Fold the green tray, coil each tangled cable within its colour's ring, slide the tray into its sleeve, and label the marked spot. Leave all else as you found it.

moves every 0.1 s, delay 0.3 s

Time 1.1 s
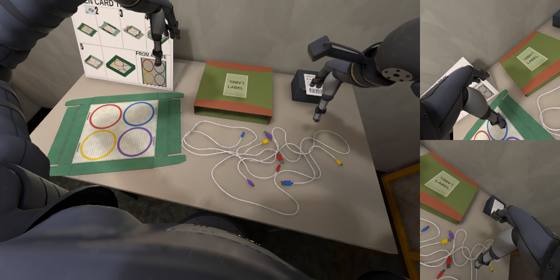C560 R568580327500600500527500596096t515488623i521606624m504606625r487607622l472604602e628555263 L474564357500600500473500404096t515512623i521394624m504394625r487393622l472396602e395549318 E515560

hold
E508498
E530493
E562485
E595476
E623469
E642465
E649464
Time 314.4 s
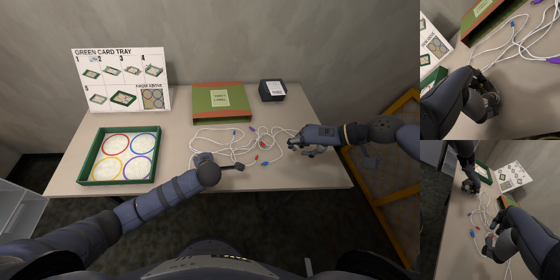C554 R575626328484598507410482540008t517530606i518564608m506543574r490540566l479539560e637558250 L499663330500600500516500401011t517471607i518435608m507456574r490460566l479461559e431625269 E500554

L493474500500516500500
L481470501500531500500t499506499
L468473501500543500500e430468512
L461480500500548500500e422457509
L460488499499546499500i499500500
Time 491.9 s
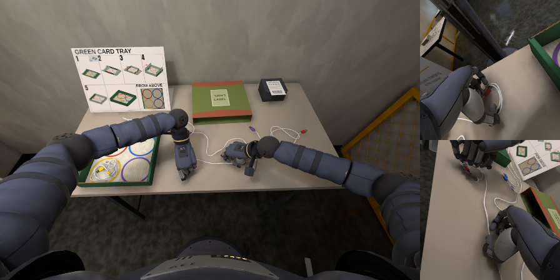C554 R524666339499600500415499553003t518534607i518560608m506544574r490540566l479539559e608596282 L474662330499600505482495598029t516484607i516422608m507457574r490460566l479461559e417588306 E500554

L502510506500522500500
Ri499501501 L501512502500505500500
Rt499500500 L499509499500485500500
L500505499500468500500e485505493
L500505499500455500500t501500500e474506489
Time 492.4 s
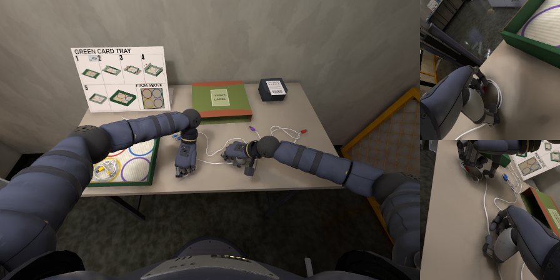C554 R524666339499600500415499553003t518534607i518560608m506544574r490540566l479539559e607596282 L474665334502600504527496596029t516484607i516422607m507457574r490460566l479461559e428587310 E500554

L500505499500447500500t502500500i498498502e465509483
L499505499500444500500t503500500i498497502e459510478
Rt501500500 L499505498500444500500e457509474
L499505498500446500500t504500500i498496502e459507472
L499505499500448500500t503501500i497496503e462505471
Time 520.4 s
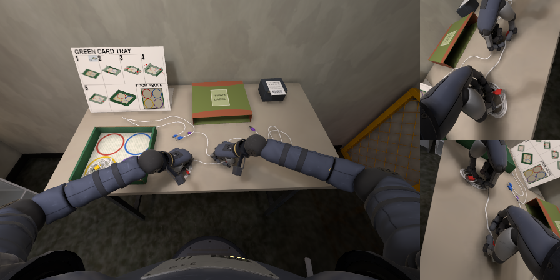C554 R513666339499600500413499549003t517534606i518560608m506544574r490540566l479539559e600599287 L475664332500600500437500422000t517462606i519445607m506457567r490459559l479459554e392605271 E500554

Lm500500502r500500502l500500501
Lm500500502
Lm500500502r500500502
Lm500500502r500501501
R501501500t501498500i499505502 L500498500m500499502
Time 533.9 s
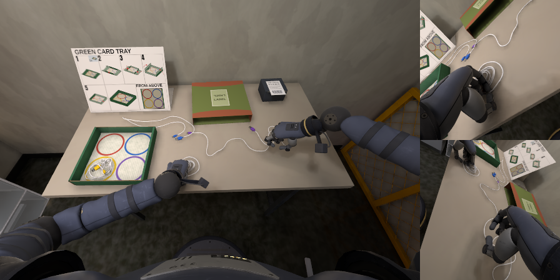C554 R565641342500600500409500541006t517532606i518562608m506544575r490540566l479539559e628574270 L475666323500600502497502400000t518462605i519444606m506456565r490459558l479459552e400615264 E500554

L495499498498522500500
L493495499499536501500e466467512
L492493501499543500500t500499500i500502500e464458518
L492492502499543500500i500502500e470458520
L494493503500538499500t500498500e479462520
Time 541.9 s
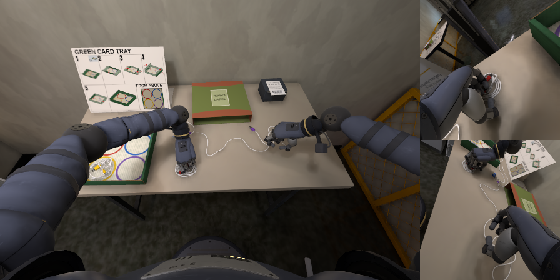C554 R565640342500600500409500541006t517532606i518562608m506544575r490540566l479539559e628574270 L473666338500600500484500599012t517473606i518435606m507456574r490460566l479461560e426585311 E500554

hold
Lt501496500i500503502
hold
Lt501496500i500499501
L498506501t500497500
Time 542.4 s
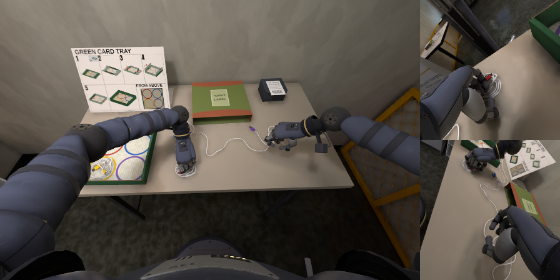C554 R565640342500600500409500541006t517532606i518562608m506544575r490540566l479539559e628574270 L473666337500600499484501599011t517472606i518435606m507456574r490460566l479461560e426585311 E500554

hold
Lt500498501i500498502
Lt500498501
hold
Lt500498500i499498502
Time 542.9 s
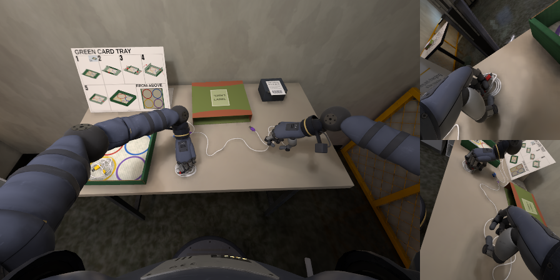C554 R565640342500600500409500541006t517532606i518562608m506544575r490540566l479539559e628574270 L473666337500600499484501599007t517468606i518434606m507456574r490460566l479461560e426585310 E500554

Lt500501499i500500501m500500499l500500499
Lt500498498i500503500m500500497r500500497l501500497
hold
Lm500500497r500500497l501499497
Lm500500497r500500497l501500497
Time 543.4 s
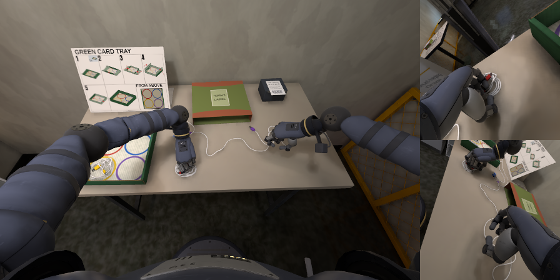C554 R565640342500600500409500541006t517532606i518562608m506544575r490540566l479539559e628574270 L473666337500600500484501599006t517467605i518434606m507456573r490460565l479461559e426585310 E500554

Lt500498500i500502501m500500497r500500497l501500498
Lm500500497r500500497l500500498
Lm500500497r500500497l500500498
Lt501498500m500500497l500500498
Li500501501m500500497r500499498l500499498
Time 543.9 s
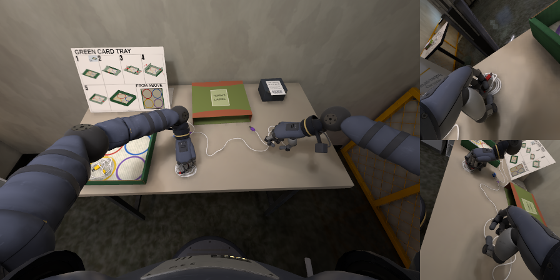C554 R565640342500600500409500541006t517532606i518562608m506544575r490540566l479539559e628574270 L473666337500600499484501599003t517465605i518437605m507456568r490460560l479461555e426586310 E500554

Lm500500497
L498503500m500499498r499499499
L498497500i500502501m500499498r499499499l500499499
L498488500500498500500t500498499
L498477501500494500500i500502500r500499499l500499499
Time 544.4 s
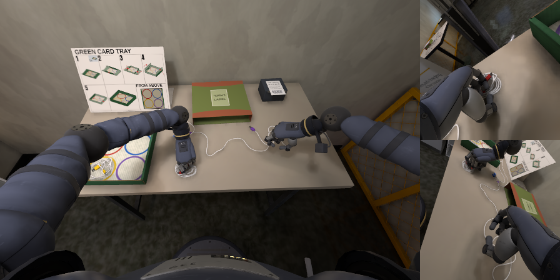C554 R565640342500600500409500541006t517532606i518562608m506544575r490540566l479539559e628574270 L473666337500600500484500599002t518464605i518437605m507456564r491459558l479460552e426586310 E500554

L497468501500489500500t500498500i500501500r500498499e478484500
L495464501500481500500t500498500i500501500e470482497
L491464503500472500500t500499502i500503502m500501512r500502510l501502509e462484491
L486466504500464500500e455485484
L482468505500460499500t499499501i500503501
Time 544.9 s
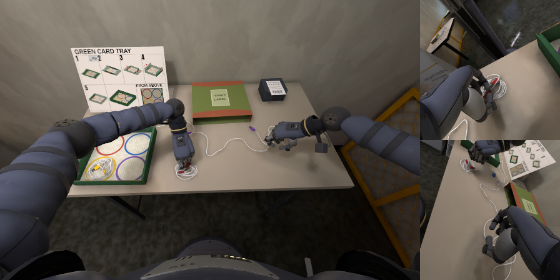C554 R565640342500600500409500541006t517532606i518562608m506544575r490540566l479539559e628574269 L472655337500600500472500596000t518462605i518440606m507455563r490457556l478458551e420581310 E500554

L483474504500463499500t500498500i501505500
L491487502499479500500t500497500i501505500
Lt500497500i501505500
Lt500501500i500501500
L501501500500500500500t500498498i500503498m500500499r500500499l500500499
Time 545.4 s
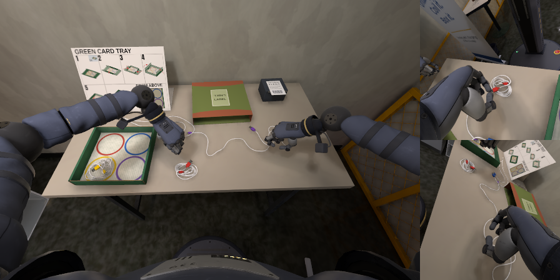C554 R566640342500600500409500541006t517532606i518562608m506544575r490540566l479539559e629574270 L464639340500600501421500561000t518460606i519445608m507456574r490460566l479461560e398574302 E500554

Lt500498499m500500497r500500497l500500497
Lt501496498i501504498
L498497500500496500500t500498499i500502499m500500497r500500497l500500497
L496492501500489500500m500500497r500500497l500500498
L495490502500487500500m500500497r500499498l500499498
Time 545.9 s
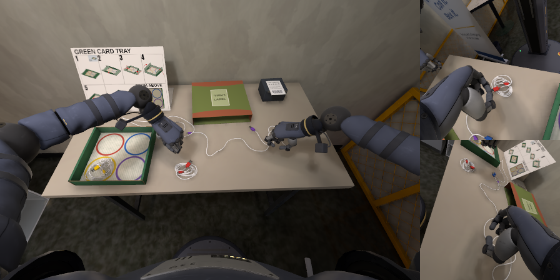C554 R565640342500600500409500541006t517532606i518562608m506544575r490540566l479539559e629574269 L465639340500600500420500560000t518459606i519448607m507456572r490460564l479460558e396574301 E500554

L496493501500492500500
Lr500499499
hold
hold
L503505498500488500500t501500500i500499500
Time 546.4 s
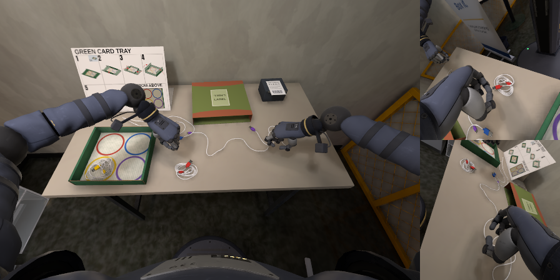C554 R565640342500600500409500541006t517532606i518562608m506544575r490540566l479539559e629574270 L463636340500600500412500548000t517459606i519448607m507456569r490459561l478460555e392572298 E500554

L505510495500475500500t499509502i499490501m499500502r500500502l500500501
L506512492500467500500t497519502i497480500m499501504r500501505l501502503
L506512493501465500500t498521502i497477500l500501504e482498482
L506512494501468500500t498516500m500500503r500501503l501501503e485496485
L506510494500471499500t500508499m500499502l500500502e489497488
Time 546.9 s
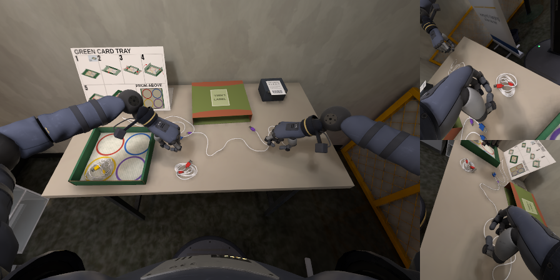C554 R565640342500600500409500541006t517532606i518562608m506544575r490540566l479539559e628574269 L464639339500600500403500526000t517464607i518442608m506456570r490459562l478460556e389573295 E500554

L505509494500475499500r500500501
L504508494500477500500m500500501
L503508495500479500500
L503508495500480500500
L503508495500480500500
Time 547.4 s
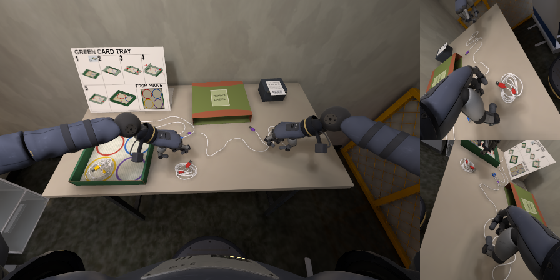C554 R565641342500600500409500541006t517532606i518562608m506544575r490540566l479539559e628574269 L467645335500600500405500469029t515483607i516422608m506456574r490460566l479461560e382573287 E500554

L503508495500479500500
L503508494500477500500
L504509494500475500500
L504510493500472500500
L504512493500469500500
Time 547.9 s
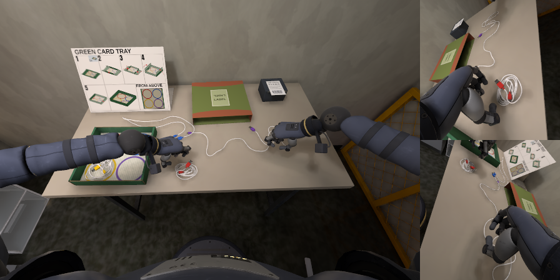C554 R565641342500600500409500541006t517532606i518562608m506544575r490540566l479539559e628574269 L469649332500600500424500436029t515483607i516422608m506457574r490460566l479461560e381579283 E500554

L505513491501465500500
L505515489501461500500e523537494
L505515488500461500500e527536496
L505513489500466501500e528532497
L503508493500479501500
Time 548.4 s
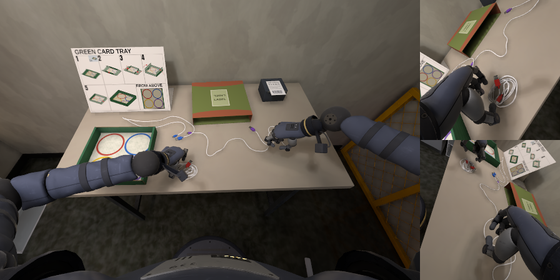C554 R565640342500600500409500541006t517532606i518562608m506544575r490540566l479539559e628574269 L471656328501600500473500404029t515483607i516422608m506457574r490460566l479461560e388596278 E500554

hold
hold
hold
L500509500501500500500
L500517500
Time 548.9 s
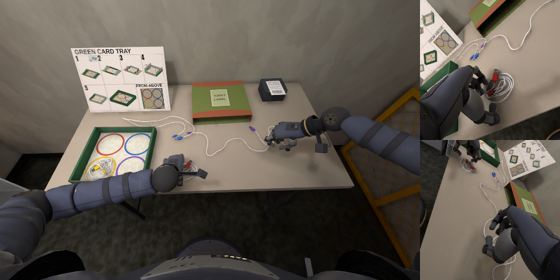C554 R565640342500600500409500541006t517532606i518562608m506544575r490540566l479539559e628574269 L472659325500600500506500400029t515483607i516422608m506457574r490460566l479461560e396605276 E500554

L500518500501500500500
L500514500
hold
L499504500t501501500
L499504500
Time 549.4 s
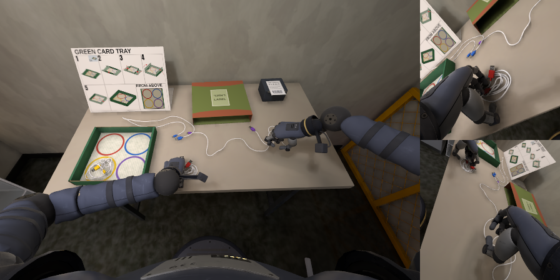C554 R565640342500600500409500541006t517532606i518562608m506544575r490540566l479539559e628574269 L472665325500600501506501400029t515483607i516422608m506457574r490460566l479461560e396606275 E500554

Lt502502501
Lt502496500i500504500
Lt502495500i501505500
Li501505500
Lt501496500i500505500
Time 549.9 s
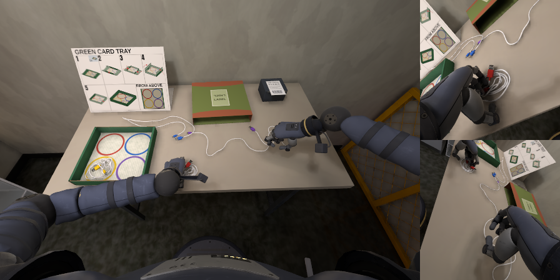C554 R565640342500600500409500541006t517532606i518562608m506544575r490540566l479539559e628574270 L473666325501600501506501400029t515483607i516422608m506457574r490460566l479461560e397607275 E500554

Li500505500
Lt501497500i500505500
Li501505500
Li501504500
Lt500503501i500504501
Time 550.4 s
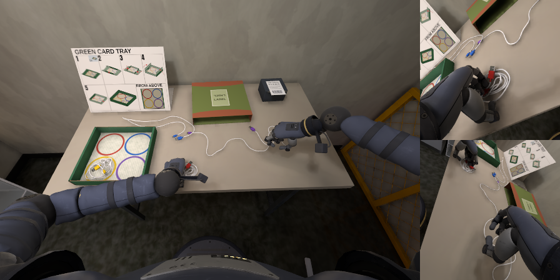C554 R565640342500600500409500541006t517532606i518562608m506544575r490540566l479539559e628574270 L473666325501600502506502400020t516479606i517430607m506457574r490460566l479461560e397607275 E500554

Li500504501
Li500504501
Li500505500
hold
Li500505500
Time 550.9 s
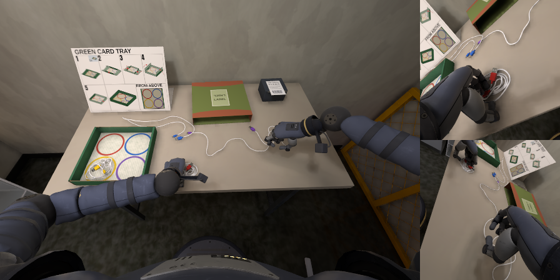C554 R565640342500600500409500541006t517532606i518562608m506544575r490540566l479539559e628574269 L472666325501600502506502400018t516479606i518436607m506457574r490460566l479461560e397607275 E500554

Li500505500
hold
Li500505500
hold
Li500505500
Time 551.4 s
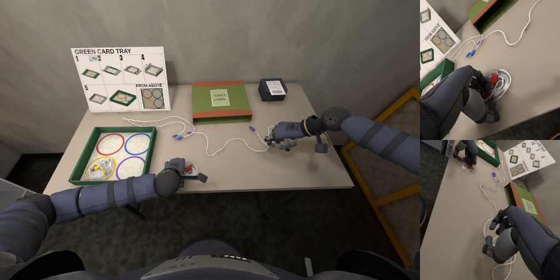C554 R565640342500600500409500541006t517532606i518562608m506544575r490540566l479539559e628574269 L472666325501600502506502400015t516480606i518442608m506457574r490460566l479461560e397607275 E500554

Li500505500
hold
Li501505499
Lt500501500
Li501504499
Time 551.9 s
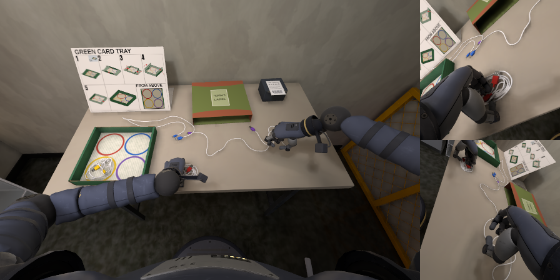C554 R565640342500600500409500541006t517532606i518562608m506544575r490540566l479539559e628574269 L472666325501600502506502400013t516480606i519446608m506457574r490460566l479461560e397607275 E500554

Li500504499
Lt500497500i500502499r500500499l500500499
Lt501493499i501505497m500500497r500500497l501500497
Lt501490498i502508495
Lt501491498m500500497r500500497l501499497
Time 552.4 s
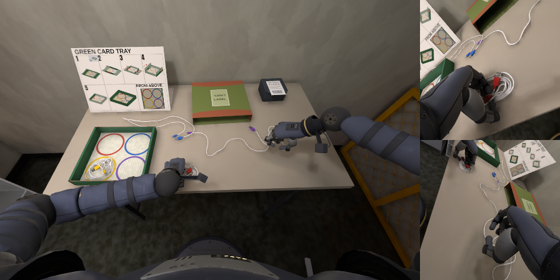C554 R565640342500600500409500541006t517532606i518562608m506544575r490540566l479539559e628574269 L472666325501600502506502400010t516479606i520451607m506457574r490460566l479461560e397607275 E500554

Lt501492498i502509495m500500497r500500497l501500497
Lt500492498m500500497r500500497l500500498
Lt500492497m500500497r500500497l500500498
L499504501500500501500m500500497r500500497l500500498
Lt500493495m500500497l500499498
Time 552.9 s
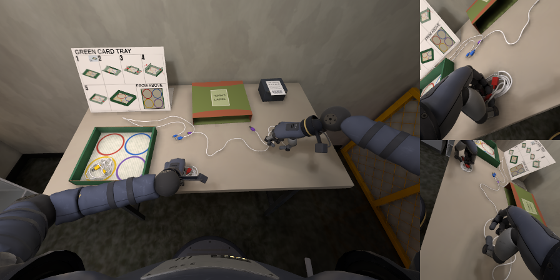C554 R565640342500600500409500541006t517532606i518562608m506544575r490540566l479539559e628574270 L473666325501600502506502400001t518471607i520451607m506457569r490460561l479461555e397607275 E500554

Lt501493495m500500497r500499498l500499498
Lm500500497
Lm500499498l500499499
Lr499499499l500499499
Lm500499499
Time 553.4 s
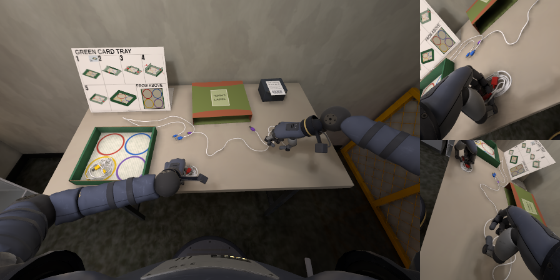C554 R565640342500600500409500541006t517532606i518562608m506544575r490540566l479539559e628574270 L473665325500600502505502400000t517468607i519450608m506456565r491460558l479460552e397607275 E500554

L498502503r500499499
L498496503r500498499
L499487503501499501500
L500477502503500500500t501493494e496493505
L498470501503500500500e494491506
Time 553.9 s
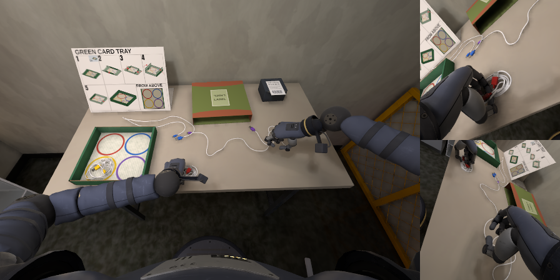C554 R565640342500600500409500541006t517532606i518562608m506544575r490540566l479539559e628574270 L472665325500600502505502400000t517468608i519450608m506455563r490459557l478458551e397607275 E500554

L495467501503499500500e493490505
L492467503503497500500e493490504
L488469506503497501500
L485470508504496501500
L484471508504496500500
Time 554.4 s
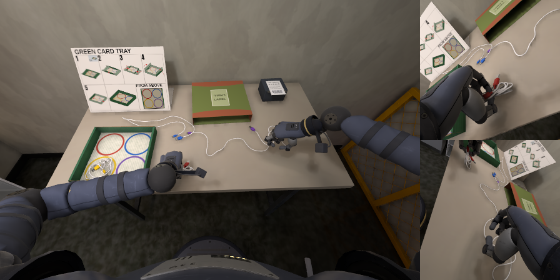C554 R565640342500600500409500541006t517532606i518562608m506544575r490540566l479539559e628574270 L471651326500600506507506400000t517467608i519450609m506455563r490457556l478458551e394603277 E500554

L483474508503496500500
L485478507503496501500
L489486505502497501500i503512491
L495494503501498500500
hold
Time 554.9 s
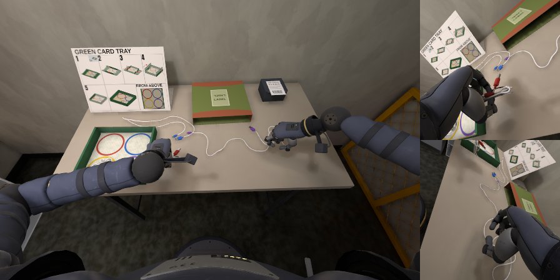C554 R565640342500600500409500541006t517532606i518562608m506544575r490540566l479539559e628574269 L463636330499599513514513402000t517467608i519449609m506455563r490457556l478458551e389598277 E500554

hold
hold
L487500504500499500500
L473500510500498500500e481483490
L462500514500497500500e475477486
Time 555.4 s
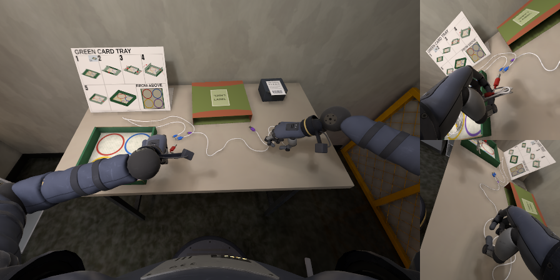C554 R565640342500600500409500541006t517532606i518562608m506544575r490540566l479539559e628574269 L461634331498599514516514402000t517467608i519449609m506455563r490457556l478458551e388596277 E500554

L457500516500496500500e475477483
L455500517499496500500e477476483
L455499517499496500500
L455499518500495500500
L456500518500494499500
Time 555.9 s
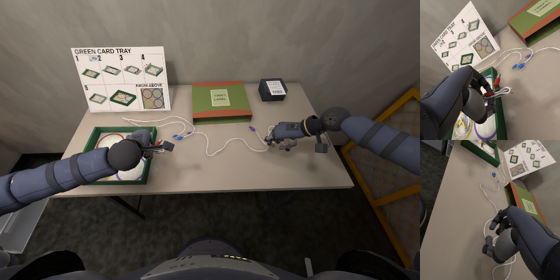C554 R565640342500600500409500541006t517532606i518562608m506544575r490540566l479539559e629574269 L442634338497599513521513403000t517467608i519450609m506455563r490457556l478458551e377585270 E500554

L456500518499494499500
L456500519499494500500
L456500520499494500500
L457500519499494500500
L456500520499494500500
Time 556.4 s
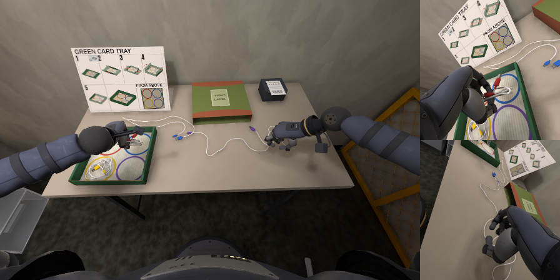C554 R565640342500600500409500541006t517532606i518562608m506544575r490540566l479539559e628574269 L420634347497599511530512405000t517467608i519450609m506455563r490457556l478458551e371577264 E500554

L457502521498493500500
L457504521498492501500e501496507
L459506521498492501500e503500509
L460510521497492501500e506505513
L464515519496492502500
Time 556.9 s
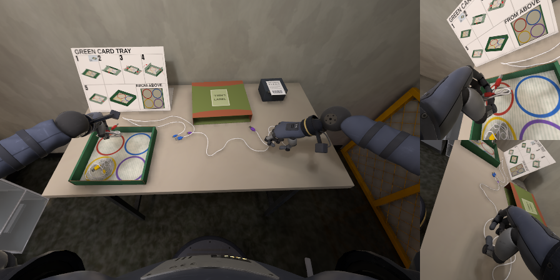C554 R565640342500600500409500541006t517532606i518562608m506544575r490540566l479539559e628574269 L397634358496600508541509409000t517467608i519450609m506455563r490457556l478458551e369573263 E500554

L477522513496495502500
L492528505497498502500
L499520500
hold
L500500499500500500500
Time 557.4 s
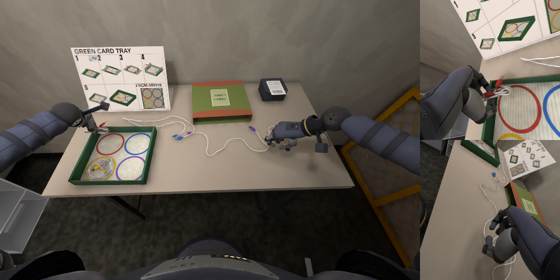C554 R565640342500600500409500541006t517532606i518562608m506544575r490540566l479539559e629574269 L380643367493600500551504414000t516467608i519450608m506455563r490457556l478458551e372576269 E500554

hold
hold
hold
L503505499500500501500
L506512497499500501500
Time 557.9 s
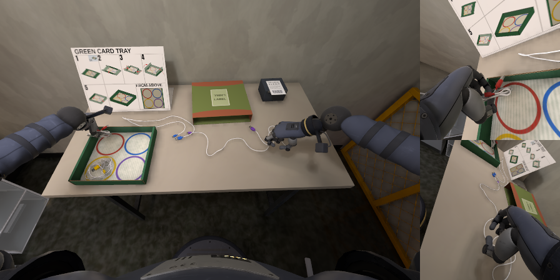C554 R565640342500600500409500541006t517532606i518562608m506544575r490540566l479539559e628574269 L380646367492600499551503414000t516467608i519450608m506455563r490457556l478458551e374578271 E500554

L508516494
L507517491499500500500
L507517489498500500500
L507518488498499499500
L506518490499499499500
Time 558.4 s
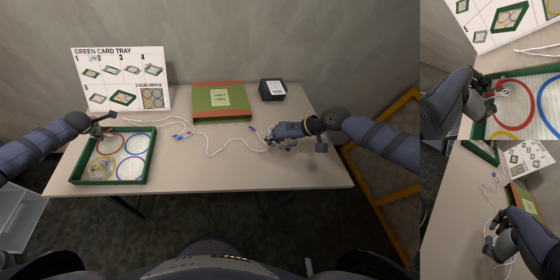C554 R565640342500600500409500541006t517532606i518562608m506544575r490540566l479539559e628574269 L383652365492600498551503414000t516467608i519450608m506455563r490457556l478458551e375581270 E500554

L505520492499500499500
L504518495
L502515497
L501508499
hold
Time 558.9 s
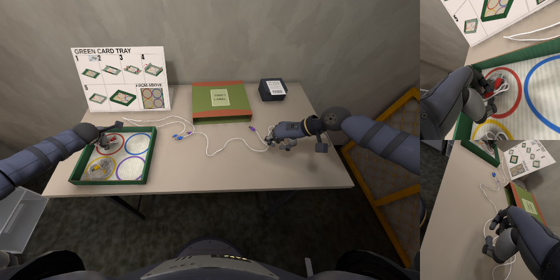C554 R565640342500600500409500541006t517532606i518562608m506544575r490540566l479539559e628574269 L385661360493600496552500415000t517467608i519450608m506455563r490457556l478458551e375584270 E500554

hold
L500502500
Li502511493
Lt501494495i502508495
hold
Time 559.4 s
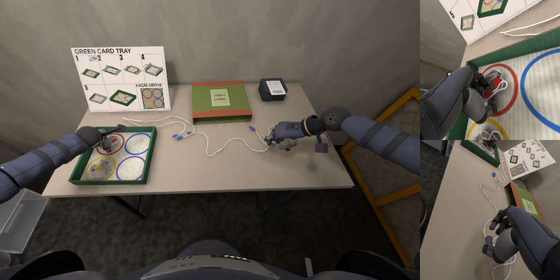C554 R565640342500600500409500541006t517532606i518562608m506544575r490540566l479539559e628574269 L386664359493600496552500414000t518466607i520453606m506455563r490457556l478458551e376585270 E500554

hold
hold
L500501500
L501502500
hold
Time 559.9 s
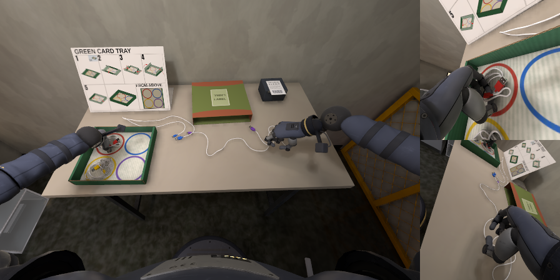C554 R565640342500600500409500541006t517532606i518562608m506544575r490540566l479539559e628574269 L386664359493600496552500414000t518466607i520453606m506455563r490457556l478458551e376585270 E500554

hold
hold
Lt500498498i500501498m500500502r500500502l500500501
Lt499506499i498487502m500500504r500503503l501503503
Lt499512499i497476502m500501510r500502508l501502505
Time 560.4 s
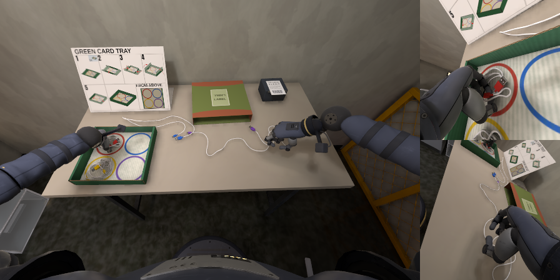C554 R565640342500600500409500541006t517532606i518562608m506544575r490540566l479539559e628574270 L386664360493600496552500415000t518466607i520453606m506455563r490457556l478458551e376586270 E500554

Lt499513500i496475502m500501506r500501505l500501504
Li497479502m500500503r500500503l500500503
Li498485501m500500504r500500502
Ll500500502
Lm500500503r500500502
